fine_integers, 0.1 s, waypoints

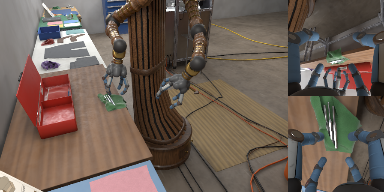R -84 -550 951, -14 -15 -98, 99 3 -15, 89, tips 0 -55 179, 54 0 179, 0 55 179, -54 0 179. L 241 -474 932, -56 -12 -82, 71 -57 -40, 119, tips 0 70 179, 70 0 179, 0 -69 179, -69 0 179. Base. Camera 654 -1505 1599, -42 75 -51, 88 47 -3
-8380,-55045,95064,21591,22493,-3277,8943,0,-5453,17857,5433,8,17863,27,5450,17873,-5434,10,17874,24101,-47361,93224,-25064,-13529,8542,11937,0,6962,17873,6956,9,17852,0,-6934,17858,-6925,-4,17860,0,0,0

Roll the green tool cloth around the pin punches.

-8484,-54886,94866,22844,21643,-3577,8336,0,-5256,17857,5134,8,17813,27,5102,17823,-5086,10,17824,24065,-47315,93271,-24994,-13558,8546,11949,0,6916,17876,6920,9,17856,0,-6975,17861,-6887,-5,17864,-6,21,-5
